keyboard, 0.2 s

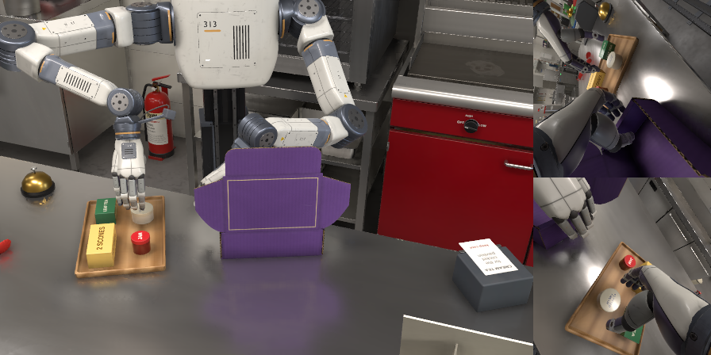R -308 835 1312, -3 99 17, 14 17 -98, 77, tips 15 1 125, 21 93 126, 4 93 125, -12 94 122, -28 95 107. L -106 859 1252, 6 92 -39, 99 -11 -11, 41, tips 16 -18 124, 20 -75 125, 3 -74 125, -12 -70 122, -28 -73 109. Camera 921, 0 52 86, 100 -1 0

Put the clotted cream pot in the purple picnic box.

L> x1 index 1 2 0 ring 0 -5 0 little 1 -4 0
